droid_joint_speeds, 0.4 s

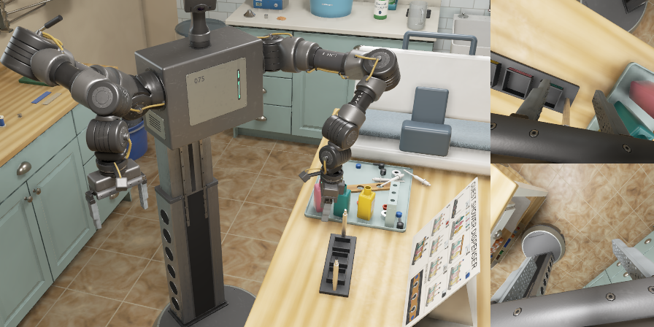R joints -19 132 16 113 -65 33 134, 418 -476 408, 0 0 -100, 0 -100 0, 110. L joints 96 24 -124 112 -54 -2 -136, 440 173 122, -6 -8 -99, -76 65 -1, 62. Torso joints 925. Base. Camera 1488 -884 1230, -69 50 -53, 60 80 -3

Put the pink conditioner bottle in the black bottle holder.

[0.00, 0.01, 0.01, 0.01, 0.00, 0.00, 0.01, 0.00, 0.18, 0.69, 0.00, 0.74, -0.04, -0.10, 0.30, 0.44, 0.000, 0.000, 0.000, 0.000]
